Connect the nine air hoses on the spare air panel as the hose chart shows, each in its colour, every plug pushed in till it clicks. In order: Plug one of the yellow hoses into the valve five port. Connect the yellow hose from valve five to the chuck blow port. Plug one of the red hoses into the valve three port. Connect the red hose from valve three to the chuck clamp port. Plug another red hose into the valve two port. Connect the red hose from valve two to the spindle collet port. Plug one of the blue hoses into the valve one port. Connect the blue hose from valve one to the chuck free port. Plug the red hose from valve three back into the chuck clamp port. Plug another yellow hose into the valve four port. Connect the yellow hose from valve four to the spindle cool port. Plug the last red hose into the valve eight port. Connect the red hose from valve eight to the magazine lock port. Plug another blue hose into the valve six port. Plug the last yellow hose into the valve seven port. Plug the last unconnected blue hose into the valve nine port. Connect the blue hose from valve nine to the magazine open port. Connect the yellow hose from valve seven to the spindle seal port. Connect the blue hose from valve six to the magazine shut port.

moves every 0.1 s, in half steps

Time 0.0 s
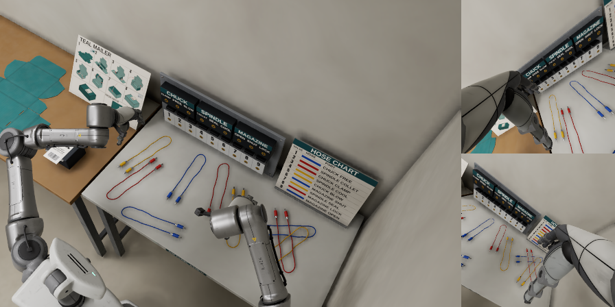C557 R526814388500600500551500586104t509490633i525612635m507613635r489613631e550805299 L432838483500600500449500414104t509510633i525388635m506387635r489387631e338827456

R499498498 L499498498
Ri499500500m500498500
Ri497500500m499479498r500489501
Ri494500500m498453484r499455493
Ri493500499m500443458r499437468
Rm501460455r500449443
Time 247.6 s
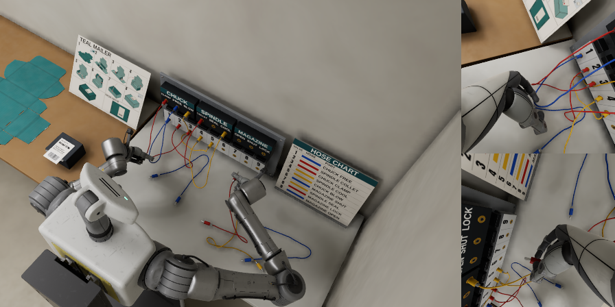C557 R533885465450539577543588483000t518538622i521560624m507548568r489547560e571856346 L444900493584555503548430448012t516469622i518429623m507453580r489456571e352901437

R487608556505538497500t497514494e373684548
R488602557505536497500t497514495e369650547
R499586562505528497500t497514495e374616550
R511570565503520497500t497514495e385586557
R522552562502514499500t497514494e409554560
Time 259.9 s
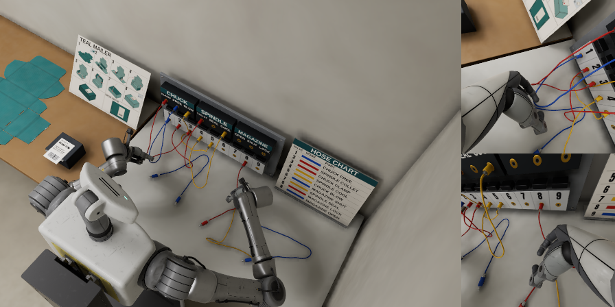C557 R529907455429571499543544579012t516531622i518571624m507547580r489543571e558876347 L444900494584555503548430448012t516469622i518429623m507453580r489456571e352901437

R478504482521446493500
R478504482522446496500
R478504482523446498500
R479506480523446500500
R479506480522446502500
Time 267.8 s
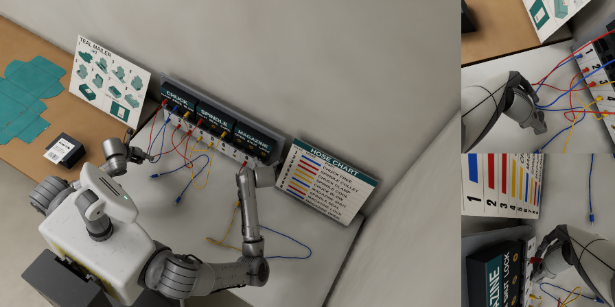C557 R556882482472537588540588475001t518538622i521561624m507548568r489547560e547883368 L444899494584555503548430448012t516469622i518429623m507453580r489456571e352901437

Rt504506498i499494496
Rt503506498i500494497
Rt504506498
Rt504506498
R499496502t504510497i502489495m500500501r500499501
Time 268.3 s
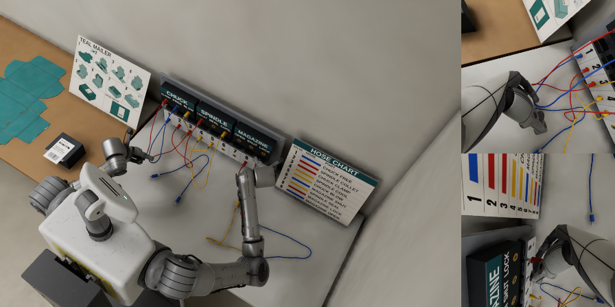C557 R556882482472537588540588475002t518537622i519562624m507548568r489547560e547883368 L444900494584555503548429448012t516469622i518429623m507453580r489456571e352901437

R504494509500502500500t504513495i503486492
R508494515t504513495
R510496517498504501500t504514495i503486492r500500499
R508496515t504514496m500500499
R505496512t504514495
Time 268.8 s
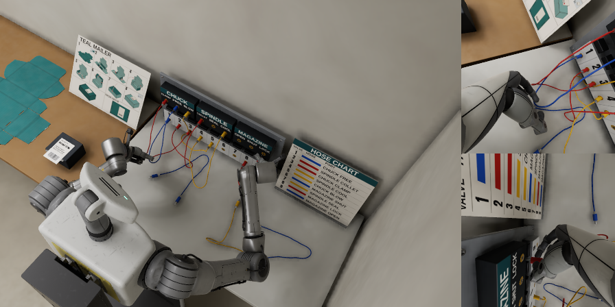C557 R558881486473538588539588474001t518538622i522561624m507548568r489546560e547881372 L444900494584555503548430448012t516469622i518429623m507453580r489456571e352901437

R506498508t504513495i500485492
R506498508t505513495
R506498508t505513495
R504496507t505513495i503486493
R503498505t505513495
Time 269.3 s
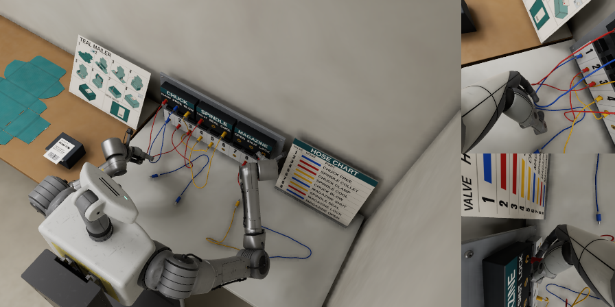C557 R559881488473538588539588474000t518538622i519561624m507548568r489546560e547880374 L444899493584555503548430448012t516469622i518429623m507453580r489456571e352901437

Rt505516494i503483491
R501498502t505519493i503480488
Rt505522491i504477486
Rt506525489i506475484
Rt506528486i506474481
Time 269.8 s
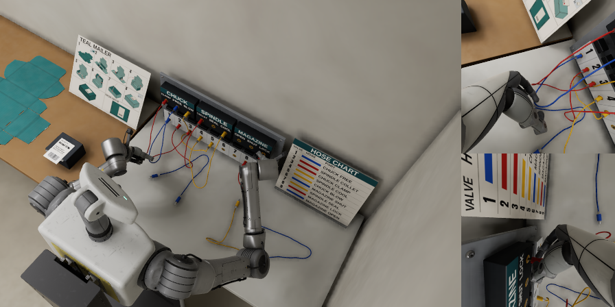C557 R559881489473538589539588474000t518538622i519560623m507548568r489546560e547880374 L444899493584555503548430448012t516469622i518429623m507453580r489456571e352901437

Rt506529485i506473481
hold
hold
hold
hold
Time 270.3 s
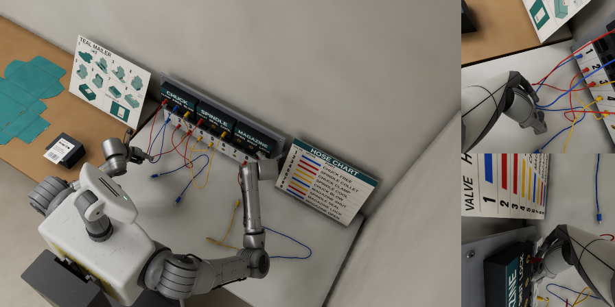C557 R559881489473538589539588474000t518538622i519560623m507548568r489546560e547880374 L444899493584555503548430448012t516469622i518429623m507453580r489456571e352901437

hold
hold
R503498505
R504498507
R506498510
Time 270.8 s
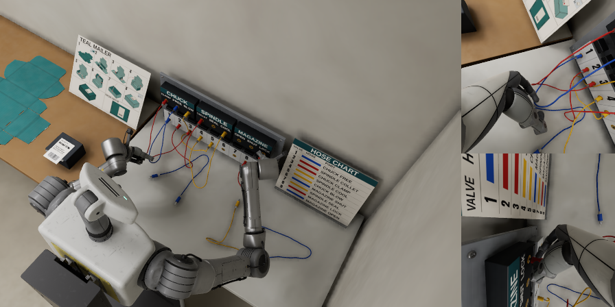C557 R560881489473538588539588474000t518538622i519560623m507548568r489546560e547879375 L444899493584555503548430448012t516469622i518429623m507453580r489456571e352901437

R508498510
R509498513
R510498515
R510500517
R510500517t503529486i506473481
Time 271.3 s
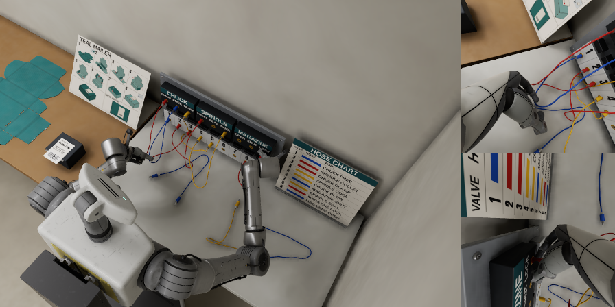C557 R561881491473538588539588473000t518538621i519560623m507548568r489546560e547878377 L444899493584555503548430448012t516469622i518429623m507453580r489456571e353901437

R508498515t503529486
R510498517t503529486
Rt503529486
Rt503529486
Rt503530486
Rt503530486
Rt502523490i504479487
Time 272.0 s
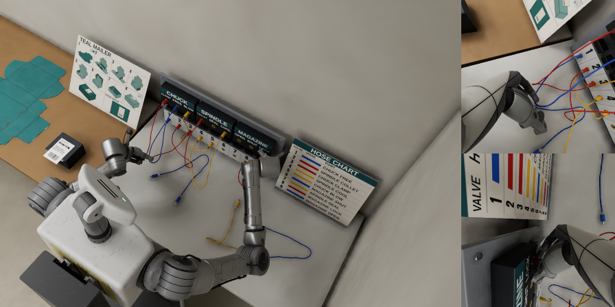C557 R561881491473538588539588473000t518538621i519560623m507548568r489546560e547878377 L444899493584555503548430448012t516469622i518429623m507453580r489456571e353901437

R506498510t501508497i502492496e505492504
R502498507t500499500i500500501e506494500
R501498504i499500500
Rt500499500i499501500
Ri500502500
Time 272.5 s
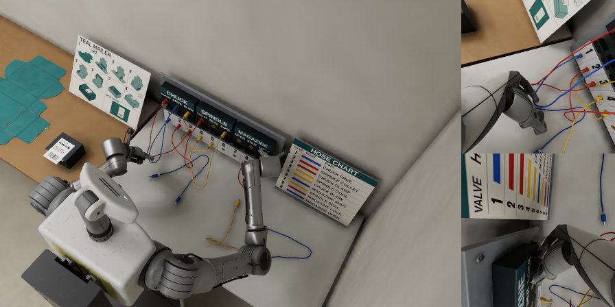C557 R562881492473538589538588473003t517535621i519561622m507548568r489546560e548878377 L445899494584555503548430448012t516469622i518429623m507453580r489456571e353901437

Rt500498500i500504501
Rt499494500i499509501m500499504r500499503
R501498498t499493501i499510502m500499506r500498506
R505492483i498510502m499500506r500498508
R509484461t500499501i499507502m499500507r500499506
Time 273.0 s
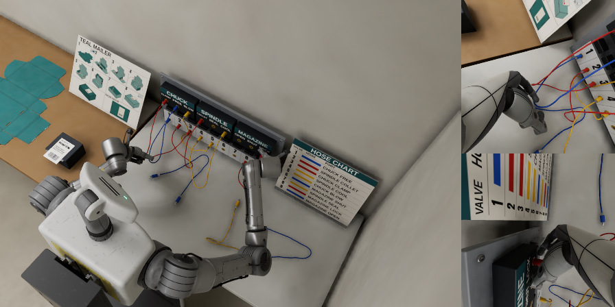C557 R562880490473538588539588473015t516529622i518573624m507548574r489544567e548878376 L444900494584555503548429448012t516469622i518429623m507453580r489456571e352901437

R507478438t500502500i499501500m500500506r500499505
R501476419i500497500m500499505
R482478406501498498500r500500502
R465484401499492496500m500500501e508518425
R450496420494480486500e513506437
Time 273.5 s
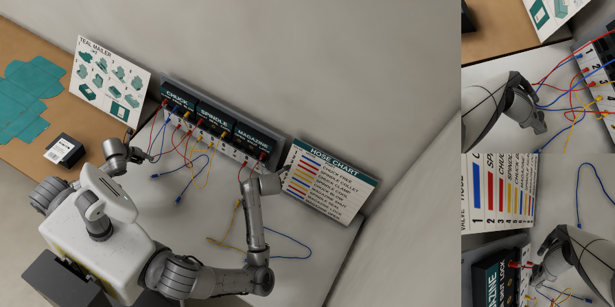C557 R558876468472539588542587474012t516531622i518571624m507547580r489543571e551882360 L444899493584555503548429448012t516469622i518429623m507453580r489456571e352901437

R442508447488466476500
R442516478486458469500
R447520498487454465500
R450520507491454464500
R450518509496456464500
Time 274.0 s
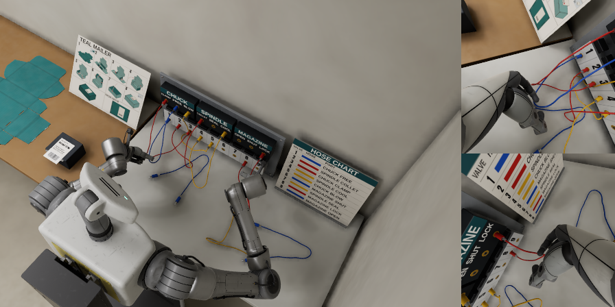C557 R544881464457558569573567488012t516531622i518571624m507547580r489544571e555878355 L444900494584555503548429448012t516469622i518429623m507453580r489456571e353901437

R450520509497456464500
R450520509501456465500
R450520509505456466500
R450520507507454469500e508490494
R452520508508452471500e509490490
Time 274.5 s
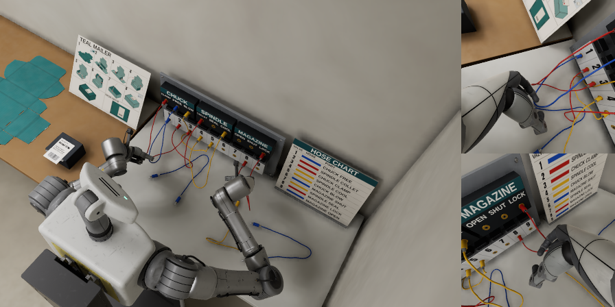C557 R531887466453571552588541523012t516531622i518571624m507547580r489544571e557876356 L444899494584555503548429448012t516469622i518429623m507453580r489456571e353901437

R454522508509452474500e508492488
R454522508513450477500e506496487
R455520506514450481500e508494486
R457520507514448485500
R459520507514446487500
